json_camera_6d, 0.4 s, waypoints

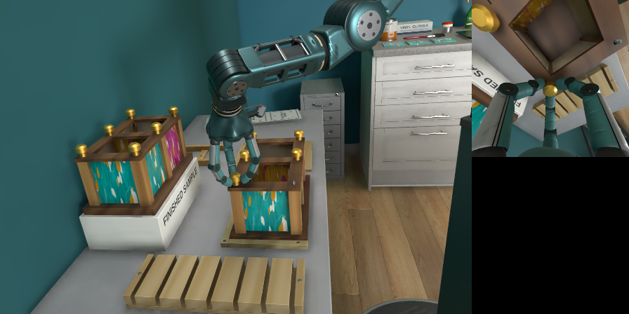R -1 41 825, 11 91 40, 20 37 -91, 22, tips 0 -20 152, 16 9 152, -17 10 152. Base. Camera 525, -11 -91 -40
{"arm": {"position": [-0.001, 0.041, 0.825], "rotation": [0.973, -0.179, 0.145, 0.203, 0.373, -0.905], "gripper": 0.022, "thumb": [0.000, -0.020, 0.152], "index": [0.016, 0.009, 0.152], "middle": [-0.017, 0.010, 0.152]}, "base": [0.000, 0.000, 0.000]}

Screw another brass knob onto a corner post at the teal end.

{"arm": {"position": [-0.001, 0.040, 0.826], "rotation": [0.805, -0.320, 0.499, 0.582, 0.268, -0.768], "gripper": 0.028, "thumb": [0.000, -0.023, 0.152], "index": [0.019, 0.011, 0.151], "middle": [-0.019, 0.011, 0.152]}, "base": [0.000, 0.000, 0.000]}
